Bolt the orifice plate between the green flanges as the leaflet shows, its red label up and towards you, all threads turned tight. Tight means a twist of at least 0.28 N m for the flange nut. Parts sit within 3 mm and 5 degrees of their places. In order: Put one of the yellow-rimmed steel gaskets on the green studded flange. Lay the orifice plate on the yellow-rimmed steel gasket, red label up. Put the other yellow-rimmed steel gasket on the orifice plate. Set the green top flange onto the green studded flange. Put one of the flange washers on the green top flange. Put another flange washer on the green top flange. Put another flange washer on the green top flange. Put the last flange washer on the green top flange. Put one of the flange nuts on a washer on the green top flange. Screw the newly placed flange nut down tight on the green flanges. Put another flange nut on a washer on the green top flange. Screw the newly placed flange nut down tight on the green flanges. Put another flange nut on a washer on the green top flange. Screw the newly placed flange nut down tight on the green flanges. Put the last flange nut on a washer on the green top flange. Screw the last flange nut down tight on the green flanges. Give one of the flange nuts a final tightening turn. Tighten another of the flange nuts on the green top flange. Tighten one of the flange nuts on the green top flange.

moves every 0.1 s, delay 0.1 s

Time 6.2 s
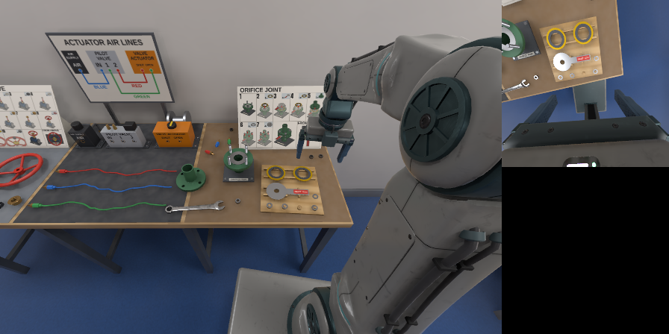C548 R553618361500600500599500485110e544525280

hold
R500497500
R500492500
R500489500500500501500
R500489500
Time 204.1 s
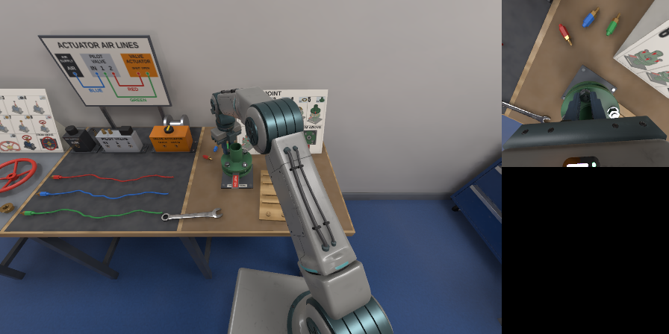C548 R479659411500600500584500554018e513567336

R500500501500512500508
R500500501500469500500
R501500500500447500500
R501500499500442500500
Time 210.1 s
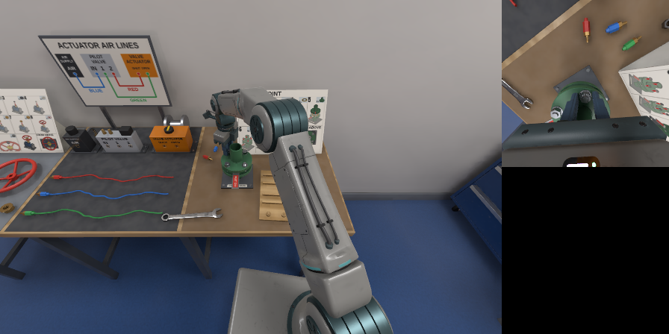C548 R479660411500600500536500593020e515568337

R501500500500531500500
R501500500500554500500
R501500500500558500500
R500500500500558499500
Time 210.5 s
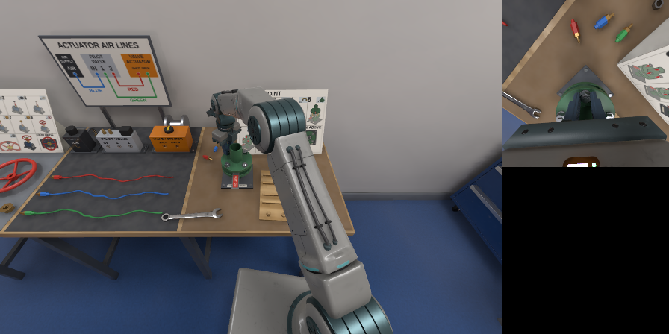C548 R479660411500600500571500571018e514568337

R500500500500550499510
R500500500500512500508
R500500500500469500500e504500502
R502500500500447500500
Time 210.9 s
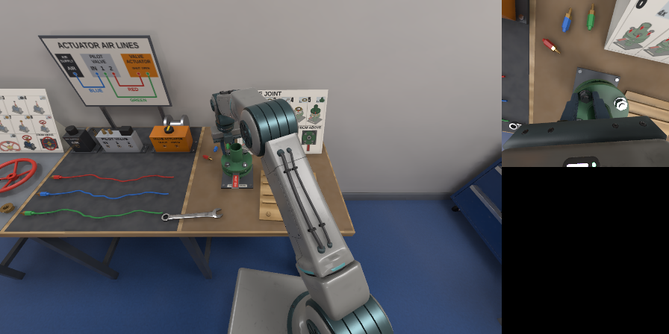C548 R479660411500600500593500537026e510568335

R500500500500442500500
R500500500500442500500
R500499500500450500474
R500500500500489500500
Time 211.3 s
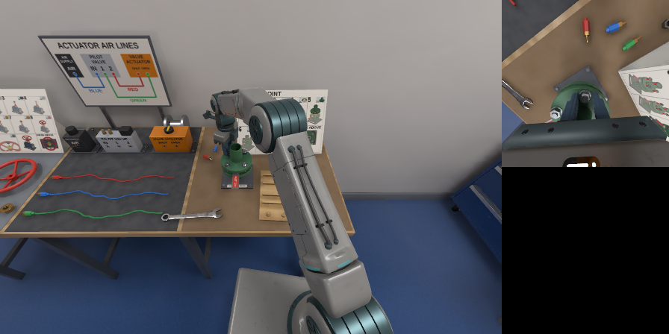C548 R479660411500600500536500593020e515568337

R501500500500531500500
R501500500500553500500
R501500500500558500500
R500500500500558500500
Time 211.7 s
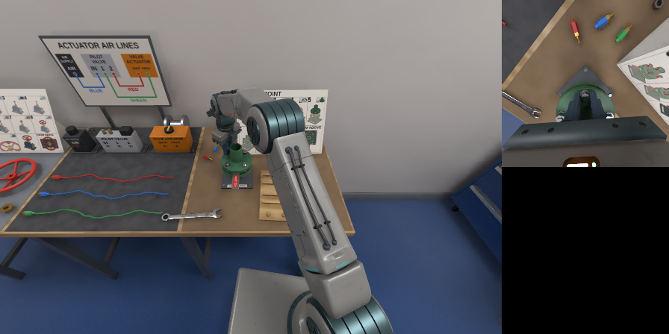C548 R479660411500600500571500571018e514568336

R500500500500550500510
R500500500500512500508
R500500500500469500500
R501500500500447500500
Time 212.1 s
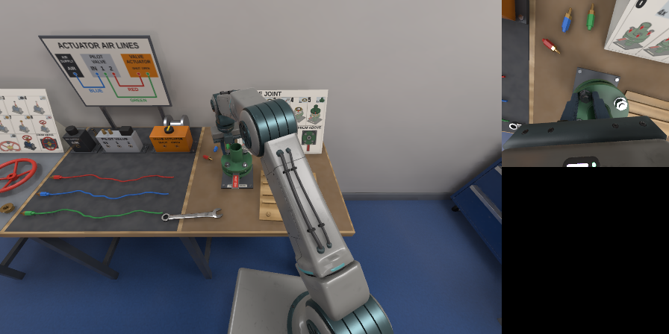C548 R479660411500600500593500537026e510568335

R501499500500442500500
R500499500500442500500
R500500500501450500474
R500501500500488500500
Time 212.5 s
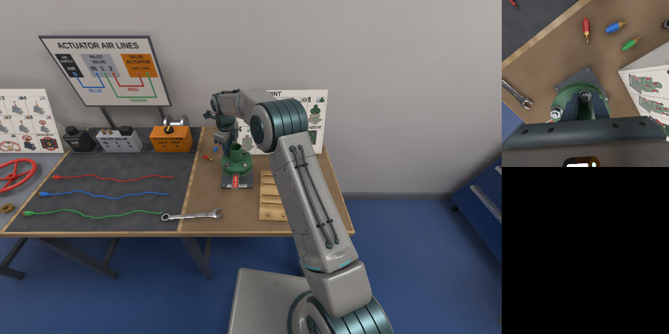C548 R479660411500600500536500593020e515568337

R501500500500531500500
R501500500500554500500
R501500500500559500500
R500500500499558500500
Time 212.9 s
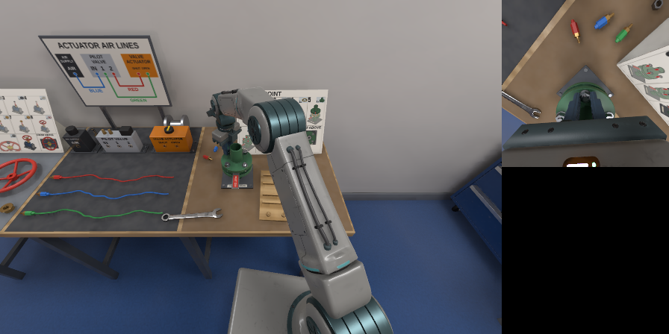C548 R479660411500600500571500571018e514568336

R500500500499553500510
R500500500500493500508
hold
hold
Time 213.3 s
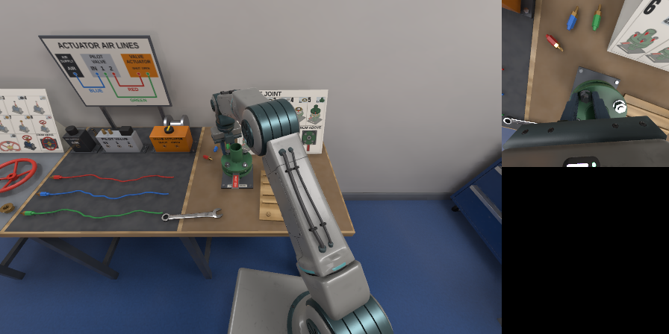C548 R479660411500600500587500549026e511568335

hold
hold
R501500500500497500500
R501500500500495499474
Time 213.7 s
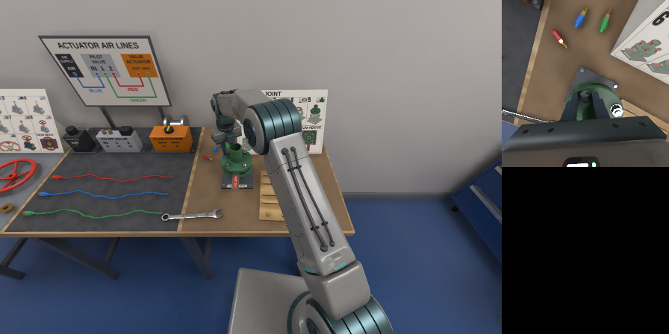C548 R479660411500600500586500551026e512568336

R500500500500496499500
hold
hold
R500500500501502500500
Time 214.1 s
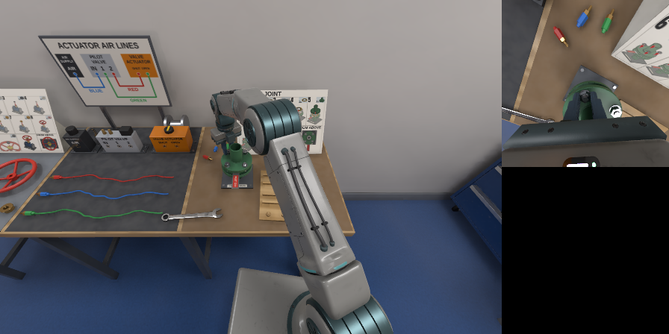C548 R479660411500600500583500555020e512568336

R500500500501513500500
R500500500500525500500
R500500500500531501500
R500500501500530501500
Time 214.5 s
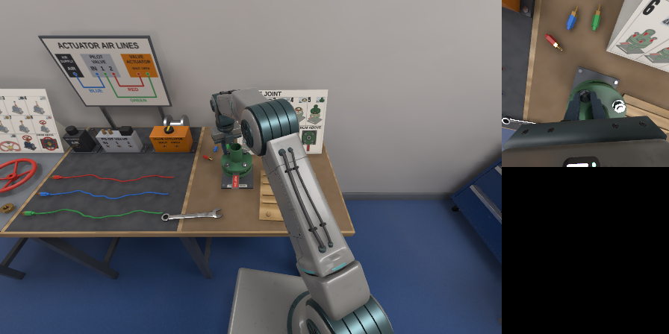C548 R479660411500600500594500534019e511568335

R500500500500520500500
hold
hold
hold
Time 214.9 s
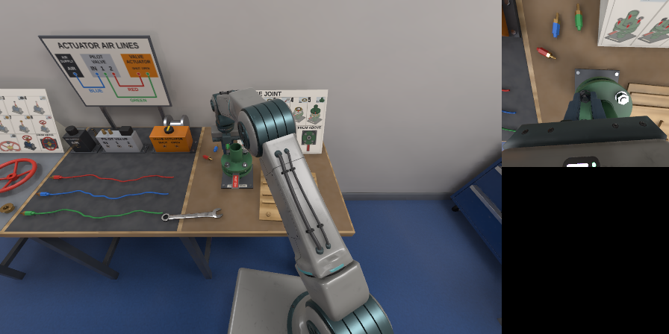C548 R479660411500600500599500512018e509568334

R500500500500501500510
R500500500500501500508
hold
hold
R500499500500488500500
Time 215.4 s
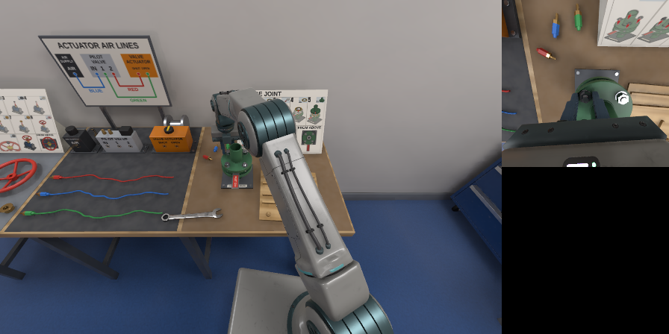C548 R479660411500600500599500512026e509568334

R500500500500468500500
R501500500500454500500
R501500500500449500500
R500499500500447500500
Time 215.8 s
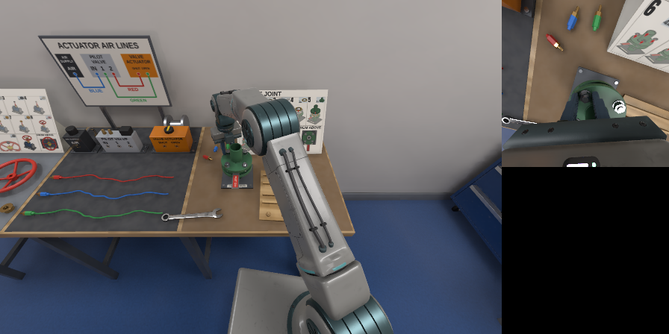C548 R479660411500600500588500548026e512568335

R500500500500447500500
R501500500500459500500
R501500500500479500500
hold
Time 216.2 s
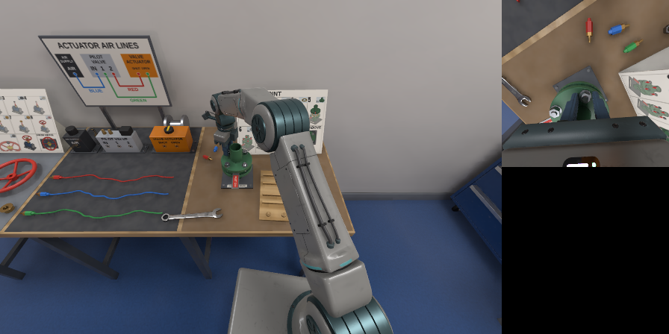C548 R479660411500600500536500593026e516568338

hold
R500500500500501500474
hold
hold
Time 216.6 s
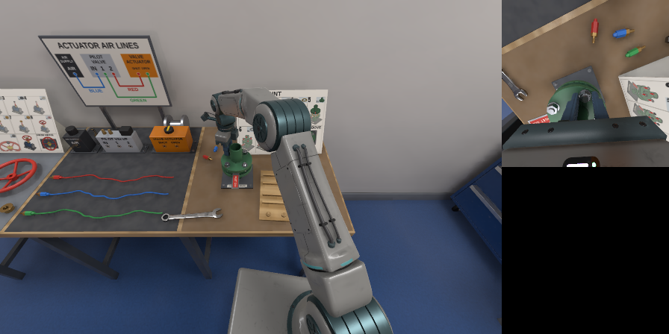C548 R479660411500600500531500595019e517568338

hold
R500500500501504500500
R500500500501513500500
R500500500500521500500
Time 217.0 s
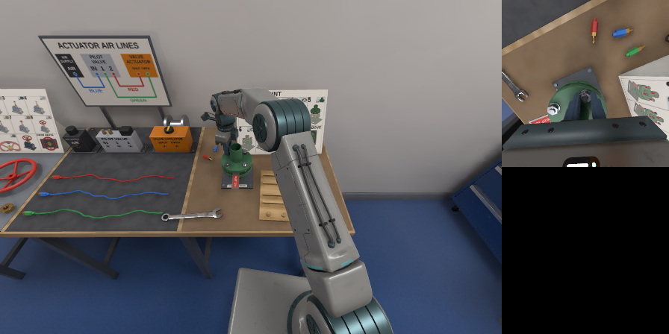C548 R479660411500600500533500594019e516568338

R500500500499524500500
R500500500500519500500
R500500500500511500500
hold
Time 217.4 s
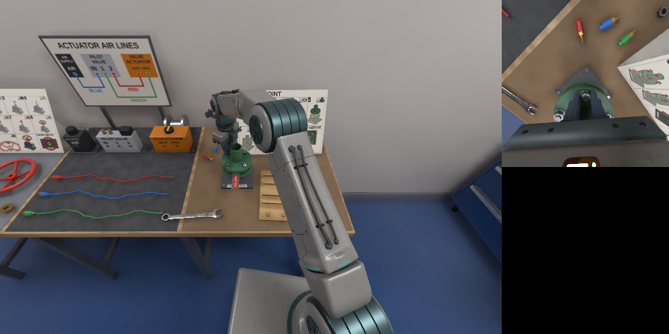C548 R479660411500600500558500582020e515568337

hold
R500500500500501500510
R500500500500500500507
hold
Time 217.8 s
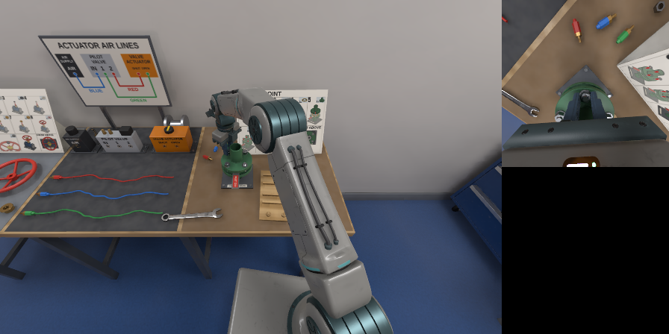C548 R479660411500600500560500580027e514568337

hold
hold
hold
R500490501
R498482502500502501500
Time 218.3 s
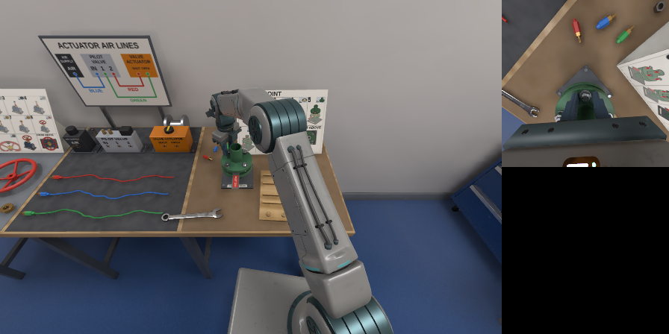C548 R479660411500600500560500580027e514568337

R496479503502511502500
R496482503504522504500
R495483503505529505500
R496483502506531505500
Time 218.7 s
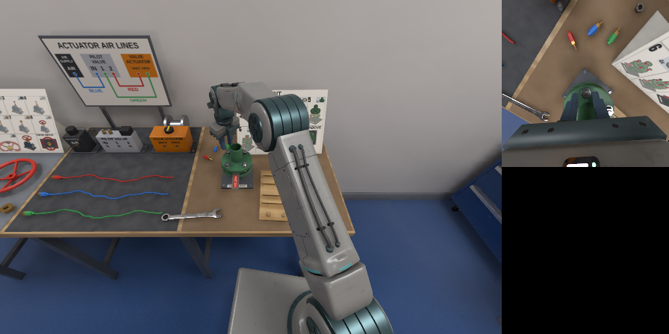C548 R477652412497600504576500565027e515565334

R497484502507532504500
R497484500508532503503
R499483499508532502500
R500484497508532502504
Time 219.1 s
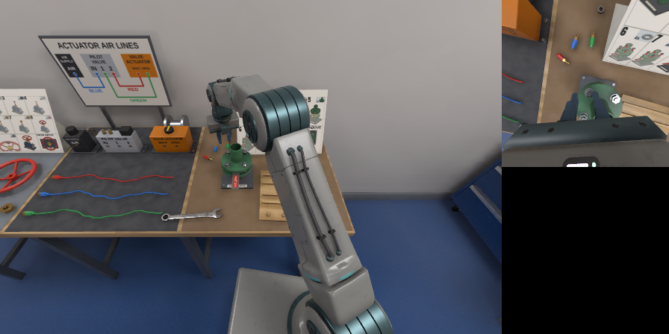C548 R476645413496599517597500525030e512557328

R501485495508532501500
R502486493508532499500
R503486491508532498500
R504488490507532498503
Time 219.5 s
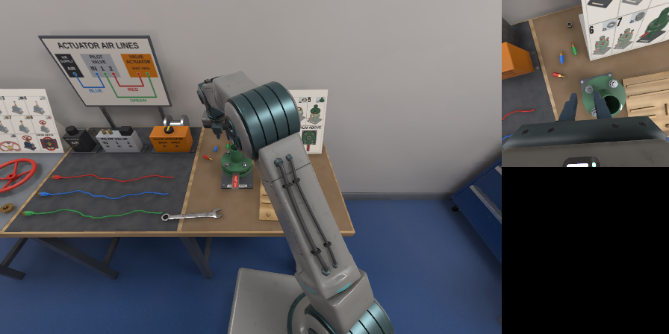C548 R476639410506596528598500479031e506552318

R506489488507533497500
R506491487507532496500e474504481
R505492486505527496500e477504483
R505493486504520496500e484503487
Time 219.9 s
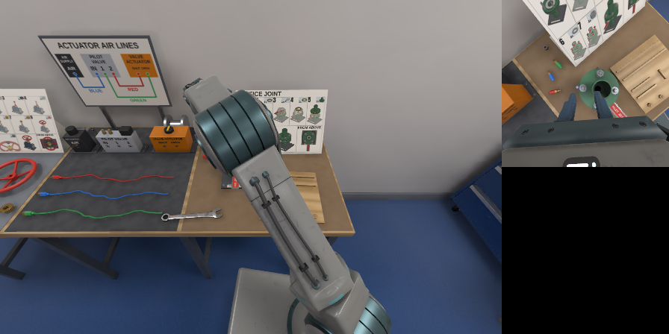C548 R478634405524592531578501438034e496551310

R504495491502512497500
hold
hold
hold
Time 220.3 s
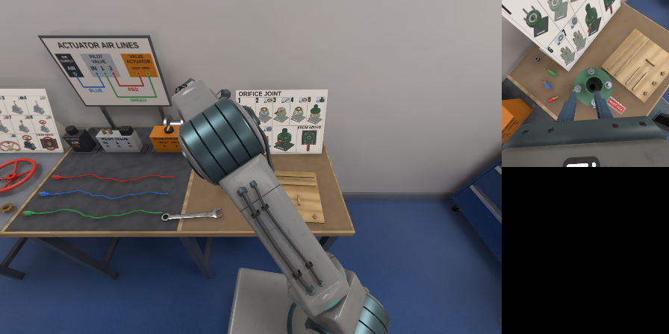C548 R479632402531590529568500427034e492552306

R501500500
hold
B500500501
R501500500 B500500502
R502500501 B500500504
B499500505
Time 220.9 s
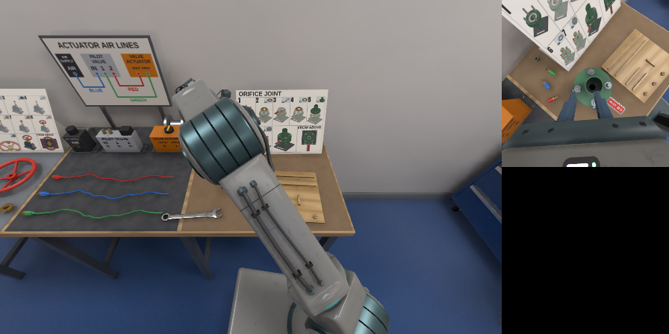C548 R479632402531590529568500427034e492552306

R502500501 B499500506
R504500502500501500500 B499500506
R506500503 B500500506
R507500504500501500500 B500500507
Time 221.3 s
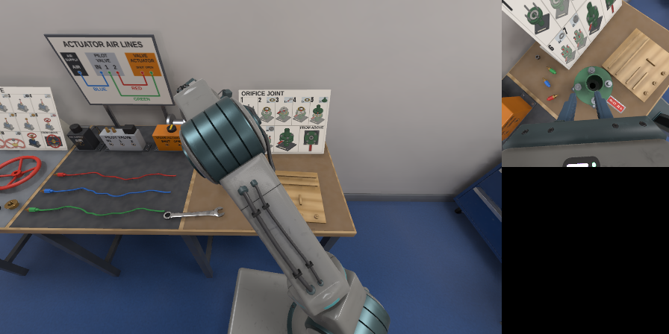C548 R480632403531590529568500427034e492552307

R507499503500501500500 B499500508
R508499503500502500500 B499500509
R508500503 B499500510
R509501505500502500500 B499500510
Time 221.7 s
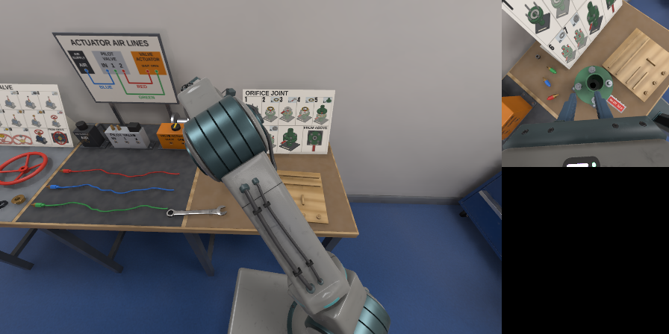C548 R483632404532590528567500425034e493552308

R511500505500502500500 B499500511
R512499505500502500500 B499500512
R512500505500502500500 B499500513
R513500505500502500500 B498500513
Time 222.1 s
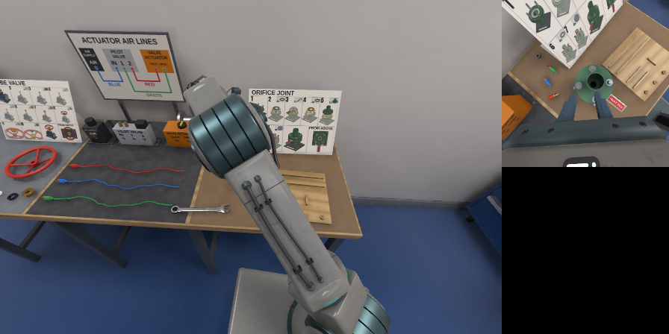C548 R488632406533590528565500424034e494552310

R514500506500502500500 B498500514
R515500506500503500500 B498500515
R516500506500503500500 B499500515
R516500506500503500500 B499500516
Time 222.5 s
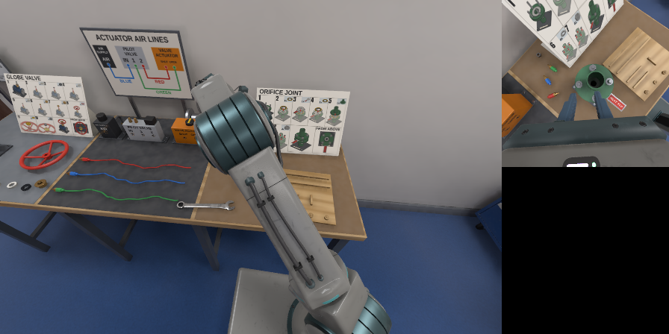C548 R493632409534590526562500422034e496553312

R518499506500503501500 B498500516
R518500507500503500500 B498500517
R519500506500503500500 B498500518
R519500507500503500500 B498500519
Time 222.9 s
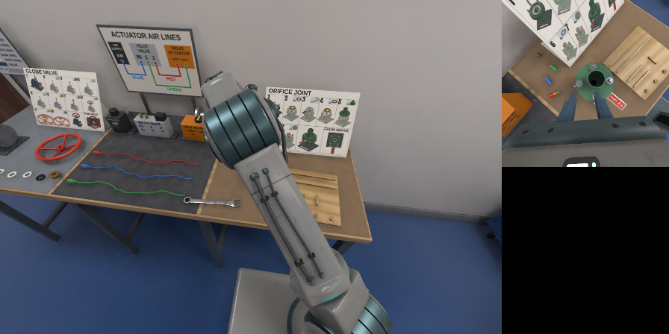C548 R501632411534591525558500419034e498553314

R520499506500504500500 B498500519
R522499506500504500500 B498500520
R523500507500504500500 B498500521
R523500507500503500500 B498500521
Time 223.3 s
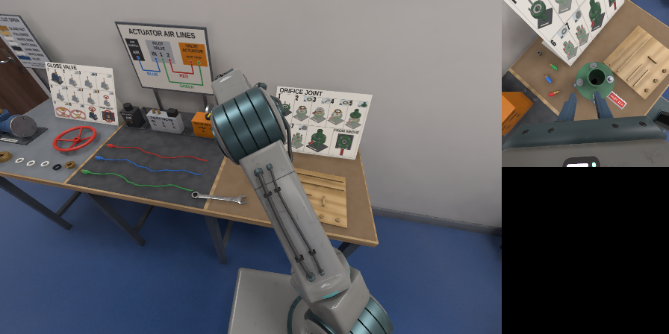C548 R509632414536591523554500416034e501553317

R524500506500504500500 B498500521
R525500505500504500500 B498500522
R526500505500504500500 B498500522
R525500505501504500500 B497500523
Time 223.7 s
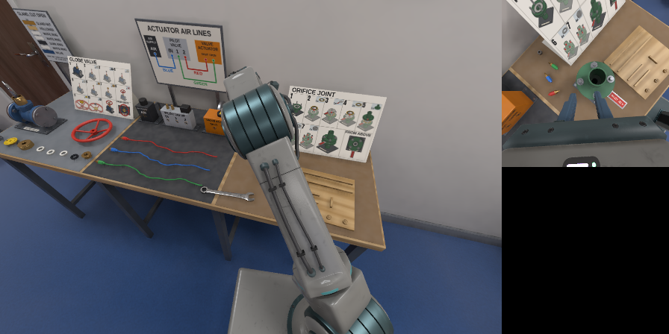C548 R519632416537591521549500413034e505554319

R526500505500505500500 B497500523
R527500504500505500500 B498500524
R528500505500504500500 B498500524
R529500504500504500500 B497500524
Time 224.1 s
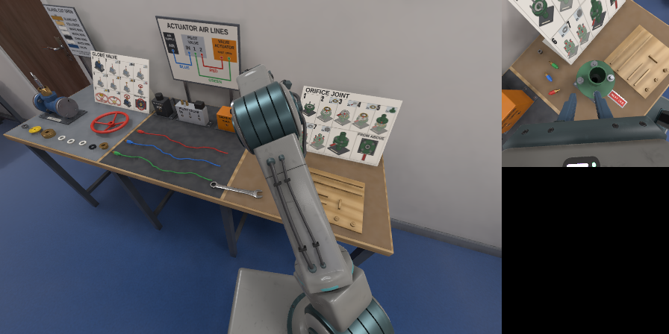C548 R530632418538591518543500410034e509554323

R529499503500505500500 B497500524
R529499503500505500500 B498500525
R529500503500505500500 B498500526
R530500502500505500500 B497500526
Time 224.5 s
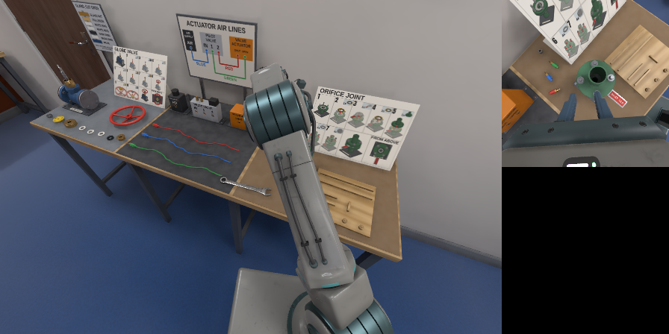C548 R542632420539591516537500407034e513555326

R531500501500505500500 B497500526
R531500501500505500500 B497500526
R532501501500505500500 B497500526
R532500499500505499500 B497500526
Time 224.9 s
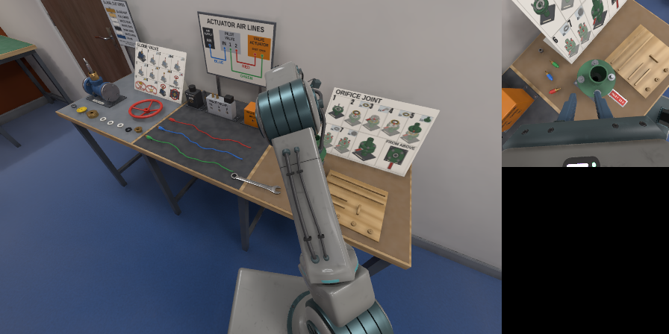C548 R555632420540591513531500405034e518556328

R532499498501505499500 B498500526
R531499499500505500500 B498500527
R531500498500505500500 B497500526
R532500497500505500500 B497500526
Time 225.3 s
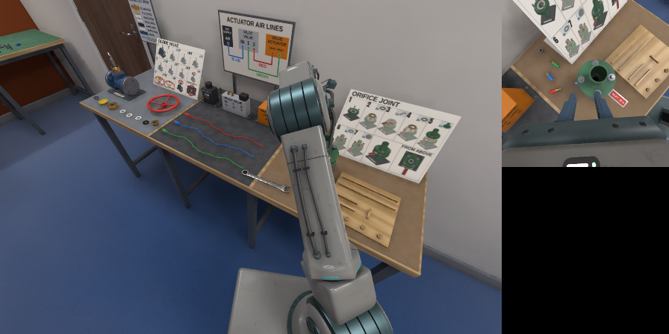C548 R568632420541590510524500403034e523556331

R532500496500506500500 B497500526
R532500497500506500500 B497500527
R532500496500505500500 B497500527
R532499494500505500500 B498500527
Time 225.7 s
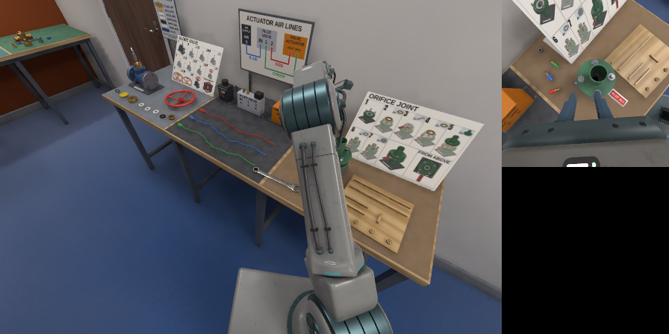C548 R581632418542591506515500401034e529558333

R532500494500505500500 B498500527
R532501494500505500500 B497500526
R531500493500505500500 B497500526
R531499492501505500500 B497500526
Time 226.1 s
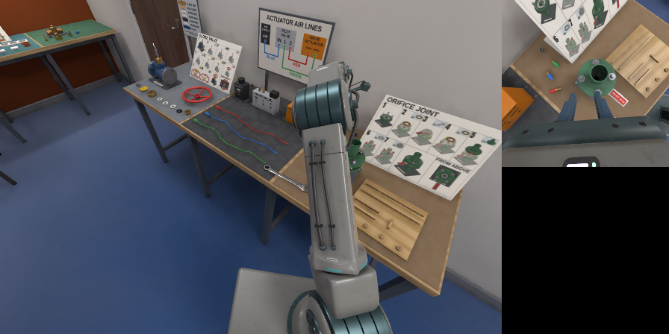C549 R595633416542591503508500400034e536559335

R531500492500505500500 B497500526
R531500491500505500500 B497500525
R530499491500505500500 B498500525
R529500490500505500500 B498500525
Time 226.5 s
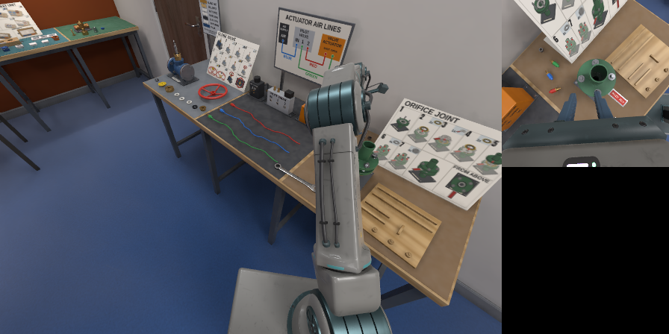C548 R608632413542591500501500400034e542560336

R529500490500505500500 B497500525
R528500489500505500500 B497500525
R528499489500505500500 B497500524
R528500489500505499500 B498500524
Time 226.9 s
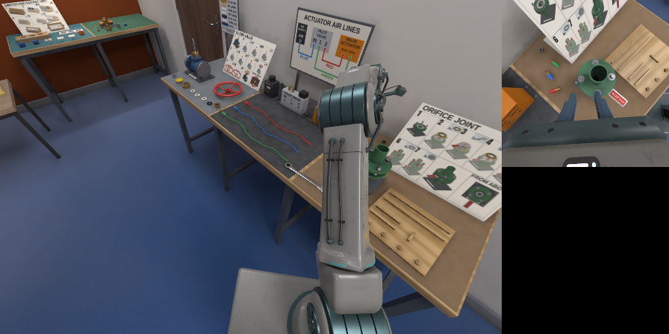C548 R620632408542591497494500400034e548561337

R528500488500505499500 B498500523
R527500488500505500500 B498500523
R526500488500505500500 B497500522
R525500488500504500500 B498500522
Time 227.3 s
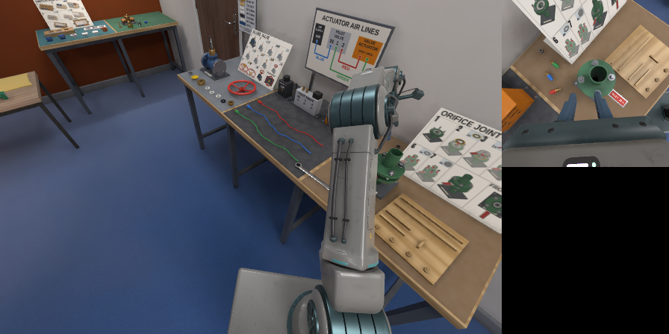C548 R631632403542591494486500401034e554562337

R524500487500504500500 B498500522
R523500488500504500500 B498500521
R523500487500505500500 B498500520
R522499486500505500500 B498500520
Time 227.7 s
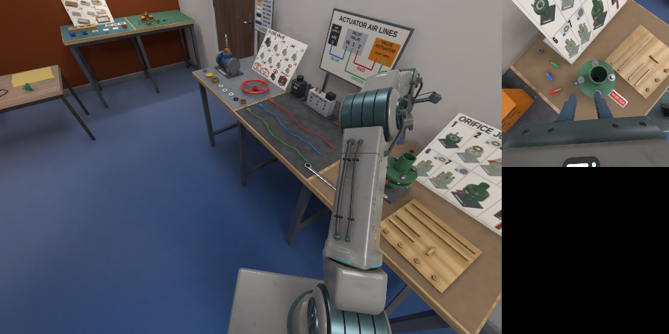C548 R642632398542591491480500402034e560563337

R521500487500504500500 B498500519
R521500487500504500500 B498500519
R520500487500504500500 B498500518
R519500488500504500500 B498500518
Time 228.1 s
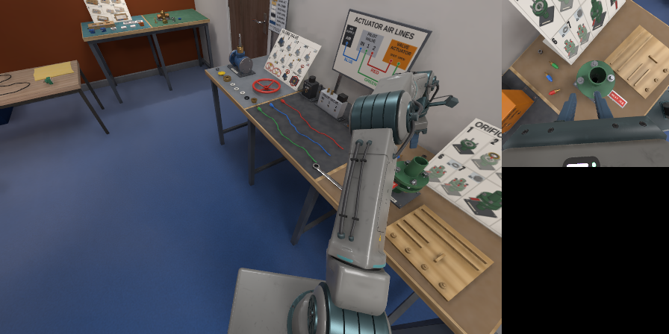C548 R651632392541591489474500403034e566564337

R518500488500503500500 B498500517
R518500487500503500500 B498500516
R517500487500503500500 B498500515
R516499488500503499500 B499500515
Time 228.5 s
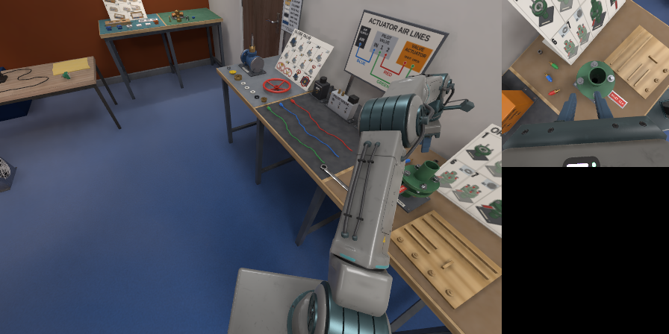C548 R658632387540591487469500405034e570566336

R515499489500503499500 B499500514
R514500489500503500500 B499500514
R514500489500503500500 B498500512
R513500489500503500500 B498500512
